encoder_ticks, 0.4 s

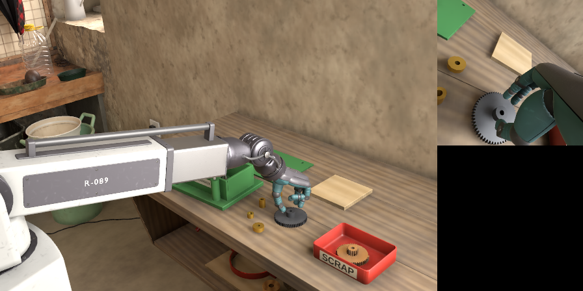R joints 20 79 119 -4 -42 6, 712 -229 43, 1 1 -100, 91 -41 0, 34, tips 15 23 121, 24 72 123, 6 72 123, -8 32 79, -18 32 70. Torso joints 659. Base. Camera -258 -791 743, 70 57 -42, 60 -79 -7
2273,2945,119,2008,1573,2122,34,15,23,121,24,72,123,6,72,123,-8,32,79,-18,32,70,659,0,0,2048

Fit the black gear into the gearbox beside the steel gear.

2271,2934,120,2004,1584,2127,31,15,26,121,24,69,123,6,68,123,-8,31,78,-18,32,70,659,0,0,2048
